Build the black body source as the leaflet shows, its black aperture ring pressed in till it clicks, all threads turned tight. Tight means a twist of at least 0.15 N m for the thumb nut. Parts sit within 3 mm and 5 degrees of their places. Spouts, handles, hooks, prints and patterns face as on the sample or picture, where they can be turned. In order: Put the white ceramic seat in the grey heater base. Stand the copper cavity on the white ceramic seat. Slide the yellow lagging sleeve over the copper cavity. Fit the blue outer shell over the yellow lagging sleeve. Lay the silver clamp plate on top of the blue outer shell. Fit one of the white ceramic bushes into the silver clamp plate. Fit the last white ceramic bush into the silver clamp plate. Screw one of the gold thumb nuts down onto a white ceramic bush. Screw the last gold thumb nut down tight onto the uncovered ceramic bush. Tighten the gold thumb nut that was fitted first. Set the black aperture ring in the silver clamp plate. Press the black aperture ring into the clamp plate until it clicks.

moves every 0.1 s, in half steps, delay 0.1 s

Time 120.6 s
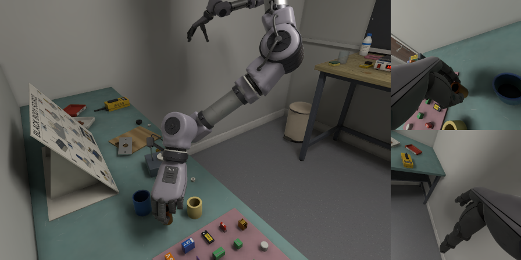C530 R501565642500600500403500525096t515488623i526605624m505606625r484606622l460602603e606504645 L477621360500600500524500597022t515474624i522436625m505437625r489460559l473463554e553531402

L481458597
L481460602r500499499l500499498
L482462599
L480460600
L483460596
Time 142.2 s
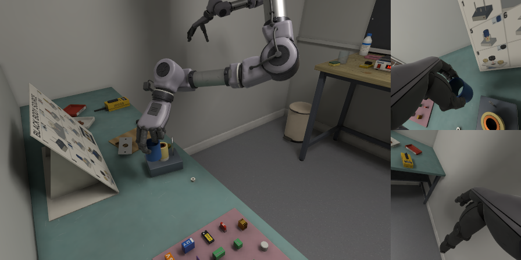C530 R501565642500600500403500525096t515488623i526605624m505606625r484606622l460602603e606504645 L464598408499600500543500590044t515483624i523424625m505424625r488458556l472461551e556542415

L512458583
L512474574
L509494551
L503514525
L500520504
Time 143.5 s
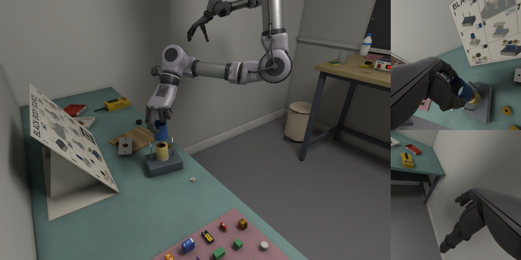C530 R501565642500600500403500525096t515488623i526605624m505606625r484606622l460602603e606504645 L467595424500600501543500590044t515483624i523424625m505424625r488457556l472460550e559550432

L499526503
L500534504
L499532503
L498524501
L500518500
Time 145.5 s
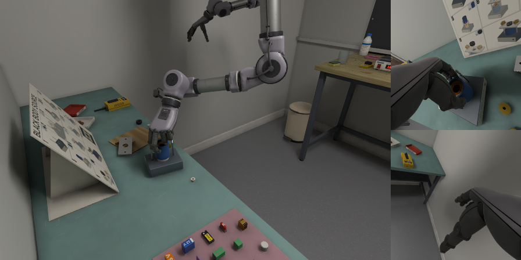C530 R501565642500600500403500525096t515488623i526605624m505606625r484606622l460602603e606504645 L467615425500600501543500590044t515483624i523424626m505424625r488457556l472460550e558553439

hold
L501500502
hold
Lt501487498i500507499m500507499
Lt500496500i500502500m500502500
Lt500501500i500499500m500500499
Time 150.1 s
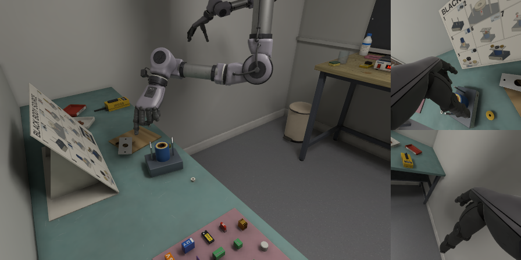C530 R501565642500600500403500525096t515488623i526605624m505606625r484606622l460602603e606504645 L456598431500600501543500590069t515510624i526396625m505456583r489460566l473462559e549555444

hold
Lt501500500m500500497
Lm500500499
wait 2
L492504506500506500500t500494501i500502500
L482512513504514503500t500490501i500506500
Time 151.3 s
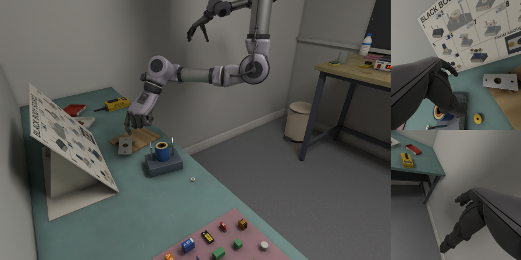C530 R501565642500600500403500525096t515488623i526605624m505606625r484606622l460602603e606504645 L447605438496600507563497577043t515493620i524412624m505456574r489460566l473462559e546555445

L452538529510536511500t500498500i500502500
L454538528510534511500t500490498i499509500m500500498r500500498l500500499
L452538529508534512500t500498500i500502500m500500499r500501500l500500501
L454536528508534512500t500493498i499508497m500500498r500500499l500500499
L454536528509534514500t501488498i499512496m500500497r500500497l500500498
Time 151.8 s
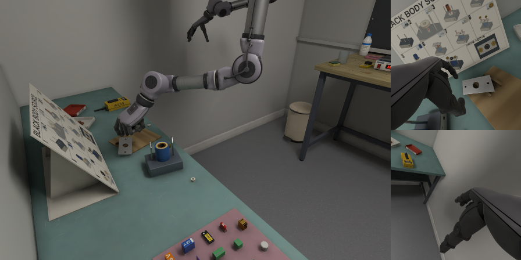C530 R501565642500600500403500525096t515488623i526605624m505606625r484606622l460602603e606504645 L433617447491598518586499550032t515486617i524421620m505456573r489460565l473463559e539555447

L460532523506530513500t501485497i499516496m500500497
L465530521505524511500t501491498i500508498m500500497r500500497l500500498
L476526515503516507500t500499500i500501500m500500497r500500497l500500498
L488522508503508505500t499509494i501490494m500500504r500500504l500500503
L496514502t499512495i501488494
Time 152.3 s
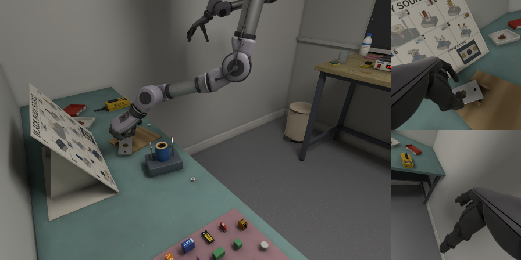C530 R501565642500600500403500525096t515488623i526605624m505606625r484606622l460602603e606504645 L425624452487596524594505533014t516474615i523433616m505456569r489460561l473462556e532554448

L498504501t499513500i501487500m500500505
L500500500500500500500t500511506i501491506
hold
Li500498502
hold
hold
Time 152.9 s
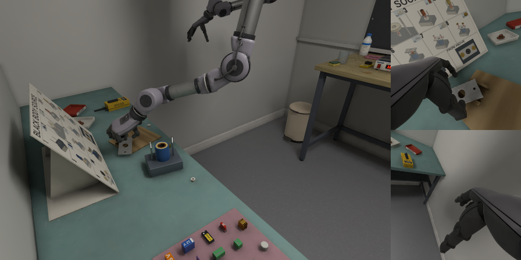C530 R501565642500600500403500525096t515488623i526605624m505606625r484606622l460602603e606504645 L425625452486596524594505533039t516491616i524417617m505457574r489460566l473462560e532554449

L503514496
L504530494499500503500
L504538498
L501538502
L497532504
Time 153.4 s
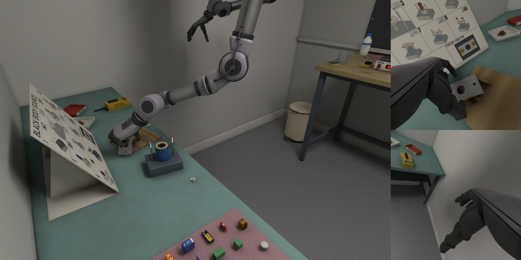C530 R501565642500600500403500525096t515488623i526605624m505606625r484606622l460602603e606504645 L425631451485596524594506533039t516491616i524417617m505457574r489460566l473462560e530554450

L497522504
L499512503
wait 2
Lt500499500
Lt500498498i500502498
L500502500t500495493i500505493
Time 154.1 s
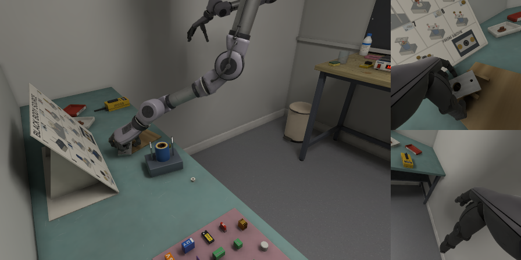C530 R501565642500600500403500525096t515488623i526605624m505606625r484606622l460602603e606504645 L425635452485596524594506533038t516490616i524417617m505457574r489460566l473462560e527554452

L500504500t500495493i500505493
L500504500t500495495i500504496
L500504500t500495498i500505499
L498504501t500498500i500502500
Lt500495500i500506499m500500498r500500498l500500498
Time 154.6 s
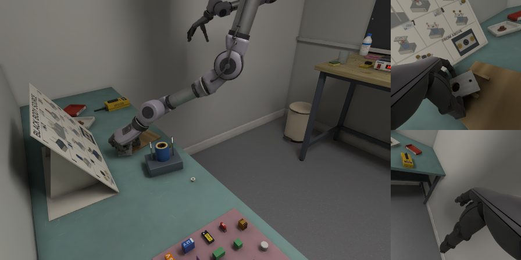C530 R501565642500600500403500525096t515488623i526605624m505606625r484606622l460602603e606504645 L425636452485596524594507533030t516485609i524423610m505457574r489460566l473462560e526553453

Lt500491499i499509497m500500497r500500497
Lt501490499m500500497r500500497l500500497
Lt501490498i499510497m500500497r500500497
Lm500500497r500500497l500500498
Lm500500497r500500497l500500498
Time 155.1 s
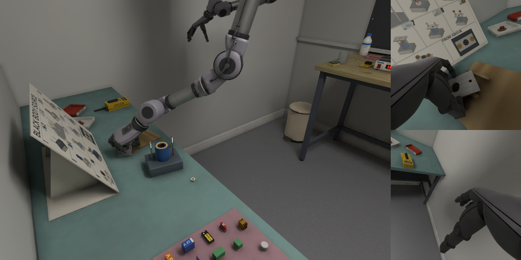C530 R501565642500600500403500525096t515488623i526605624m505606625r484606622l460602603e606504645 L424636452485596524594506533029t515484609i524424610m505456570r489460561l473462556e526553453

Lm500500497r500499497l500500498
L502500499
L502488499m500500497r500499497l500499498
L502474499
L505458496498506501500m500500497r500499498l500499498
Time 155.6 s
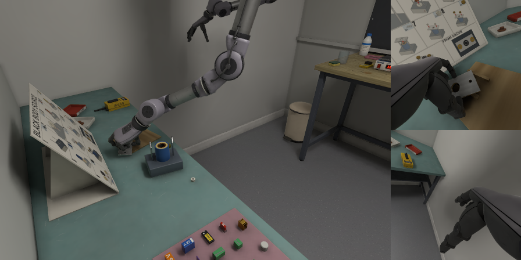C530 R501565642500600500403500525096t515488623i526605624m505606625r484606622l460602603e606504645 L425634452485596524594506533028t515484609i524424610m505456566r488458557l473462553e527554452

L511448490496512502500
L523456483494522501500
L532468478492530502500t502490497m500499499r500499500l500499499
L537474476492536502500
L539474475491536500500
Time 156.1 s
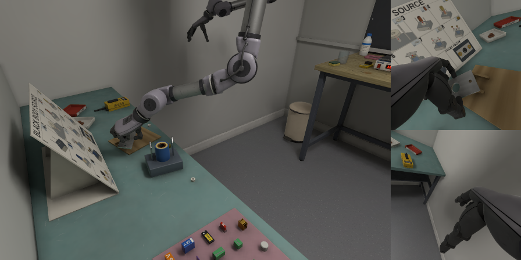C530 R501565642500600500403500525096t515488623i526605624m505606625r484606622l460602603e606504645 L432623447489597521599509511029t515484609i524425610m505456563r488457556l472460551e538553440

L536474474491536500500
L537474476494538501500
L538474473494538501500
L538474473493536499500
L538474473495536498500
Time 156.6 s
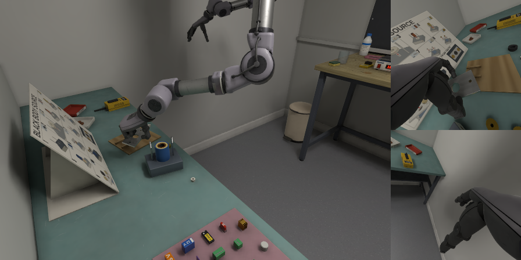C530 R501565642500600500403500525096t515488623i526605624m505606625r484606622l460602603e606504645 L441617441494598516598510480029t515484609i524424610m505455563r488457556l472460551e544549426

L536476474495536498500
L538476473495538498500
L538474473495538498500
L536474474496536497500
L536474474496536495500
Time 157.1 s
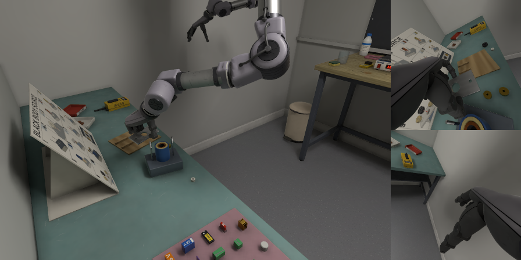C530 R501565642500600500403500525096t515488623i526605624m505606625r484606622l460602603e606504645 L451610434500599512585506448029t515484609i524424610m505455563r488457556l472460551e547537408

L536474474496538495500
L538476473498538496500
L537474471498536496500
L536476474497534495500
L532488478497532495500
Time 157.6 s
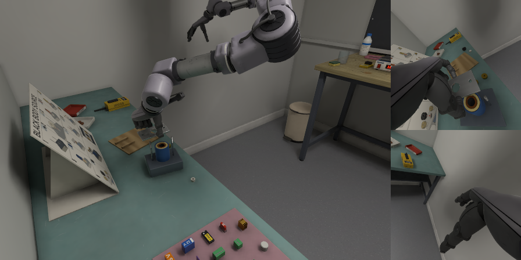C530 R501565642500600500403500525096t515488623i526605624m505606625r484606622l460602603e606504645 L463603426507600507561501421029t515484609i524424610m505455563r488457556l472460551e543518391

L525500482498526496500
L515514489501516497500
L506524495
L500518500
L500508500
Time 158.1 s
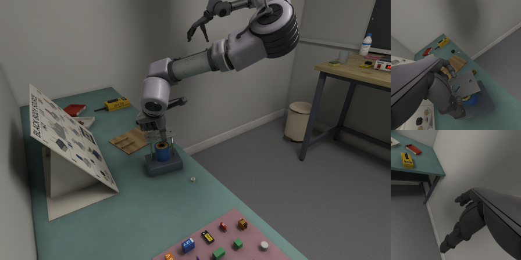C530 R501565642500600500403500525096t515488623i526605624m505606625r484606622l460602603e606504645 L466606424509599506550501413029t515484609i524424610m505455563r488457556l472460551e542518391

hold
hold
L500500500
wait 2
L501502502495498503500
L504502503490496507500
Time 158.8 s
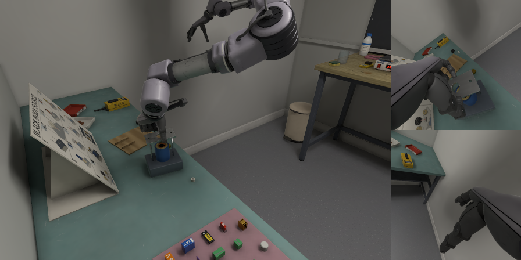C530 R501565642500600500403500525096t515488623i526605624m505606625r484606622l460602603e606504645 L466606424508600504551500414029t515484609i524424610m505455563r488457556l472460551e543520392

L504504505487496510500
L504504503488496512500
L502510504493498508500
L501514502
L498514501498500501500
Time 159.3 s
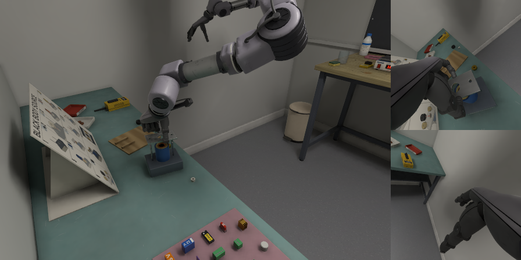C530 R501565642500600500403500525096t515488623i526605624m505606625r484606622l460602603e606504645 L467608424501600497553497415029t515484609i524424610m505455563r488457556l472460551e547520392

L500512500
hold
L503508501
hold
hold
L503502501498500501500
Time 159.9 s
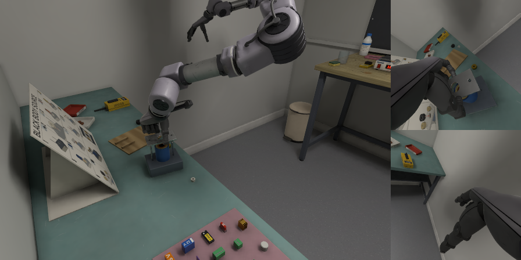C530 R501566642500600500403500525096t515488623i526605624m505606625r484606622l460602603e606504645 L467610424501600496553496415029t515484609i524424609m505455563r488457556l472460551e548522394

L503498501494500501500
L501496502492500502500
L500492500492500502500
L500490500492500502500
L500492500492500502500
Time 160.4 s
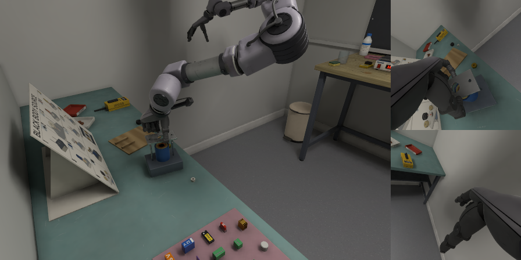C530 R501565642500600500403500525096t515488623i526605624m505606625r484606622l460602603e606504645 L467608424500599489553491416029t515484609i524424609m505455563r488457556l472460551e549522394

Lt503490498l500499500
L500498500
hold
hold
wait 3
L500502500500502496500
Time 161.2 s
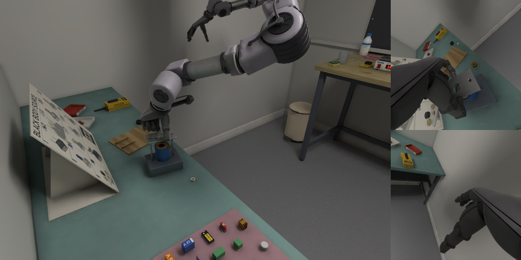C530 R501565642500600500403500525096t515488623i526605624m505606625r484606622l460602603e606504645 L467608424499599488553490416029t516484609i524425609m505455563r488457556l472459551e550522394

L500502500499502494500
L498502501499502494500
L500504500499502494500
L498504501499502494500
L497502499499502494500
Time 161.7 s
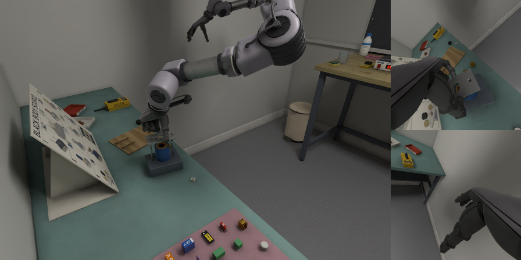C530 R501565642500600500403500525096t515488623i526605624m505606625r484606622l460602603e606504645 L467608424504599487551487415029t516484609i524425609m505455563r488457556l472459551e548525396

L499506498499502494500
L500508500500500496500
L501508502501500497500
L500508500
hold
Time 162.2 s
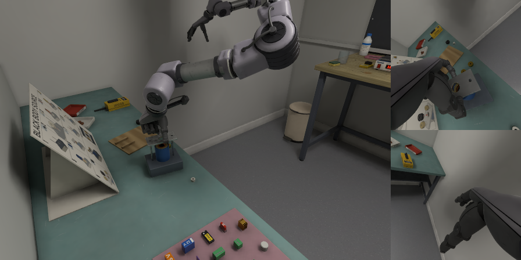C530 R501565642500600500403500525096t515488623i526605624m505606625r484606622l460602603e606504645 L467610424508599487549485414029t516484609i524425609m505455563r488457556l472459551e546528398

hold
Lt500489497i499508498
L500500500
hold
L498496501499500503500
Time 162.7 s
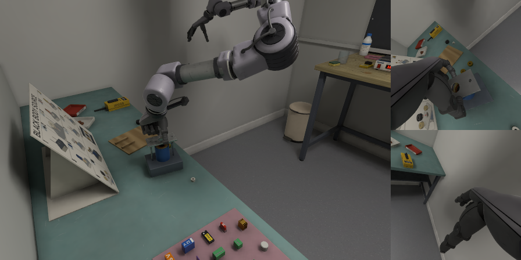C530 R501565642500600500403500525096t515488623i526605624m505606625r484606622l460602603e606504645 L467611424508599487550485415029t515484609i524425609m505455563r488457556l472459551e546528398

L498492501499500507500
L500492500500500509500
L500492500500500509500
L501492502502500508500
L501494502502500508500
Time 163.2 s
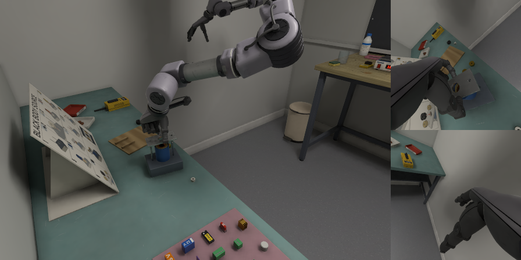C530 R501565642500600500403500525096t515488623i526605624m505606625r484606622l460602603e606504645 L467609424503599487551487415029t515484609i524425609m505455563r488457556l472459551e548525396

L500496500
hold
hold
L500500500
hold
hold
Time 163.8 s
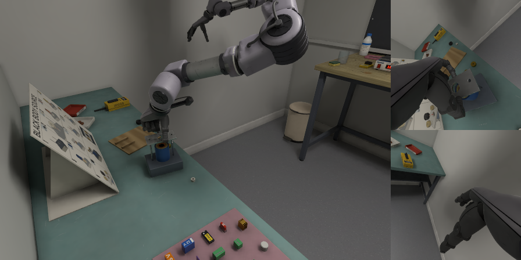C530 R501565642500600500403500525096t515488623i526605624m505606625r484606622l460602603e606504645 L466608424499599487551489415029t514484609i524425609m505455563r488457556l472459551e549523395

Lt503490497
hold
hold
L500500500498498501500
L501500502495498504500
L501500502495498504500
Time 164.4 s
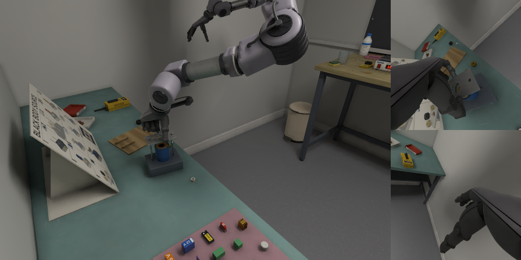C530 R501565642500600500403500525096t515488623i526605624m505606625r484606622l460602603e606504645 L466608424499599486552489415029t516484609i524424609m505455563r488457556l472459551e550524395

L500500500495498504500
L500500500495496504500
L503500501495498504500
L503502501495498504500
L500506500495498504500
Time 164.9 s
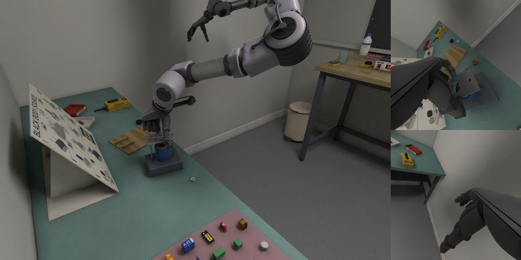C530 R501565642500600500403500525096t515488623i526605624m505606625r484606622l460602603e606504645 L467608424495598483554488417029t516484609i524424609m505455563r488457556l472459551e552524396

L500510500
L500508500
L500506500
hold
hold
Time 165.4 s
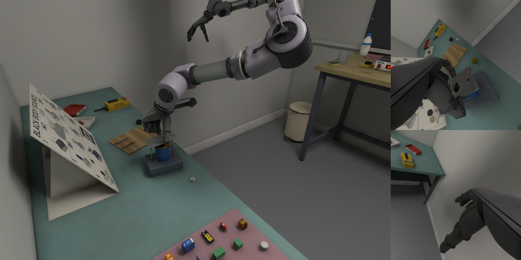C530 R501565642500600500403500525096t515488623i526605624m505606625r484606622l460602603e606504645 L467610424494598481555487417029t516484609i524424609m505455563r488457556l472459551e554527398

hold
L502498499499500503500
L502496499496502506500
L502494499495502509500
L501494502497500508500
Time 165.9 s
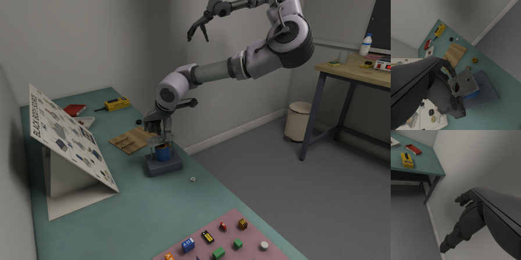C530 R501565642500600500403500525096t515488623i526605624m505606625r484606622l460602603e606504645 L467609424490597479555487417029t516484609i524424609m505455563r488457556l472459551e555526397

L500494500496500506500
L500494500494502507500
L500494500494502507500
L500496500496500506500
L500498500
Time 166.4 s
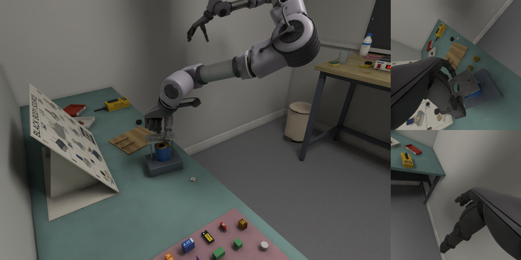C530 R501565642500600500403500525096t515488623i526605624m505606625r484606622l460602603e606504645 L466608424484596475555488417029t516484609i524424609m505455563r488457556l472459551e558526397

hold
hold
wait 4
L500500500501500497500
L500500500504500494500
L497500499504502494500
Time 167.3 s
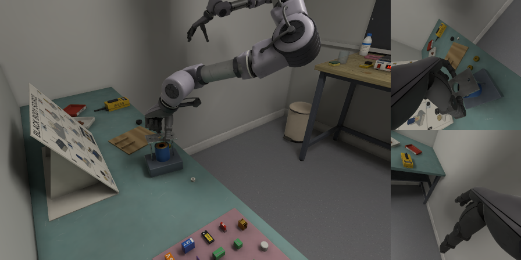C530 R501565642500600500403500525096t515488623i526605624m505606625r484606622l460602603e606504645 L467608424486596476555488417029t516484609i524424609m505455563r488457556l472459551e557526397

L497500499504502494500
L500500500504500494500
L500500500504500494500
L500502500504500494500
L498506501502500495500
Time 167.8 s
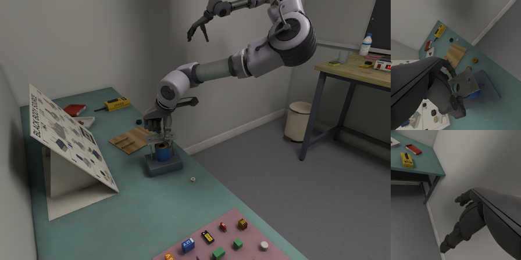C530 R501565642500600500403500525096t515488623i526605624m505606625r484606622l460602603e606504645 L467608424490597479553487416029t516484609i524424609m505455563r488457556l472459551e555525396

L500508500
L500508500
hold
L500502500
hold
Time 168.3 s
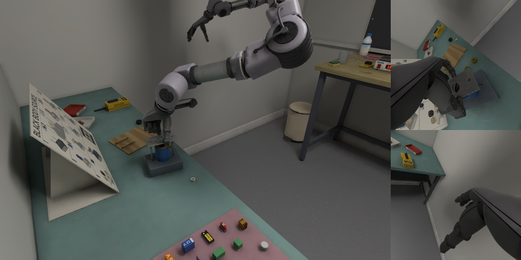C530 R501565642500600500403500525096t515488623i526605624m505606625r484606622l460602603e606504645 L467610424492598479553487416029t516484609i524424609m505455563r488457556l472459551e554527397

hold
L500512500
L500524500499500498500
L498528501
L498522501
L500514500
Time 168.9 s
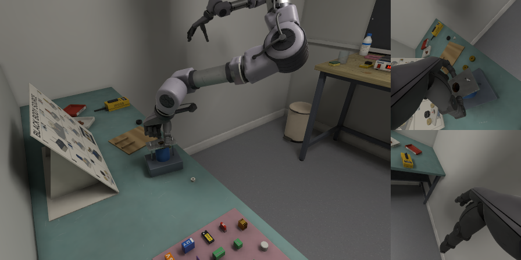C530 R501565642500600500403500525096t515488623i526605624m505606625r484606622l460602603e606504645 L466615424493598479553486416029t516484609i524424609m505455563r488457556l472459551e554530401

hold
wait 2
L500500500t501495499i500504499
L500496500t501500500i500501500
L500494500t500501500i500499500
L500490500
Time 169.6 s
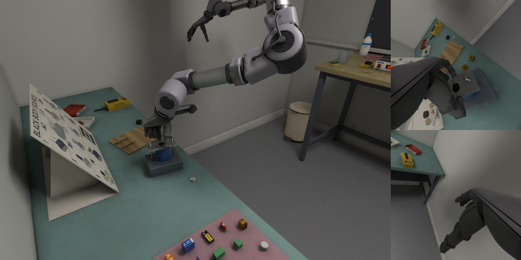C530 R501565642500600500403500525096t515488623i526605624m505606625r484606622l460602603e606504645 L466615424493598479553486416030t516485609i524423610m505455563r488457556l472459551e554531402

L500486500t500501499i500499500
L500484500t500503501i500498502m500501502r500501502l500501502
L502490499t499505505i500494507m500501506r500502506l501502505
L501496502m500502507r500503507l501502506
Lt500502504m500500506r500502506l500502505
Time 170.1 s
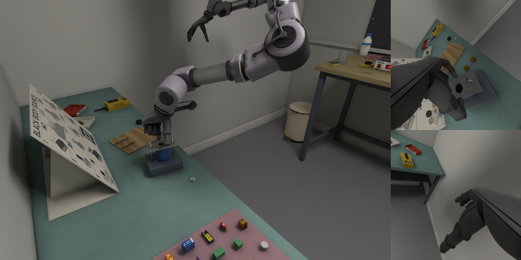C530 R501565642500600500403500525096t515488623i526605624m505606625r484606622l460602603e606504645 L467612424493597479553486416037t515489613i524417616m505457568r489459561l473462556e554529400

Lt500501503i500500501m500500505r500501504l500501503
L501498497t500497497i500502497m500499504r500500503l500500502
L503484496502502499500t500493494i499506493
L509470491t500490494i499508494l500500501
L532474474507506497500t500489497i499509497
